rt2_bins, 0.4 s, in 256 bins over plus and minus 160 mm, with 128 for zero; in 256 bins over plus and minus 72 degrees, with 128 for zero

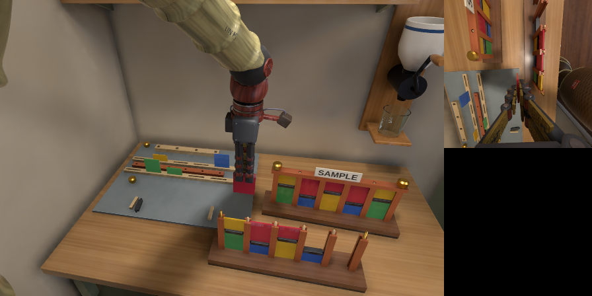R 546 81 1045, 0 1 -100, -87 -50 0, 4. Base. Camera 119 -228 1490, 61 55 -57, 66 -75 -2

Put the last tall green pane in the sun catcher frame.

0 138 38 136 128 128 127 254 128 128 128
